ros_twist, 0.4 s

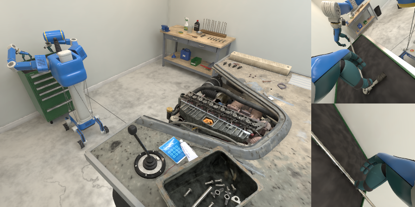R 652 -84 104, 2 -29 -96, 100 6 0, 35, tips 15 22 124, 21 72 125, 4 72 125. L 583 252 106, 0 0 -100, -5 100 0, 44, tips 15 -17 124, 21 -77 126, 4 -76 125. Base. Camera -2207 675 1137, 56 -56 -61, -71 -71 0

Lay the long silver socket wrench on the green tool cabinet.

right_twist: {linear: {x: -0.012, y: -0.002, z: 0.015}, angular: {x: 0.00, y: 0.00, z: 0.00}}
right_gripper: {position: 0.034}
right_thumb: {thumb_x: 0.000, thumb_y: 0.000, thumb_z: 0.000}
right_index: {index_x: 0.000, index_y: 0.000, index_z: 0.000}
right_middle: {middle_x: 0.000, middle_y: 0.000, middle_z: 0.000}
left_twist: {linear: {x: -0.011, y: 0.000, z: 0.013}, angular: {x: 0.00, y: -0.01, z: 0.00}}
left_gripper: {position: 0.045}
left_thumb: {thumb_x: 0.000, thumb_y: 0.000, thumb_z: 0.000}
left_index: {index_x: 0.000, index_y: 0.000, index_z: 0.000}
left_middle: {middle_x: 0.000, middle_y: 0.000, middle_z: 0.000}
cmd_vel: {linear: {x: 0.000, y: 0.000}, angular: {z: 0.000}}
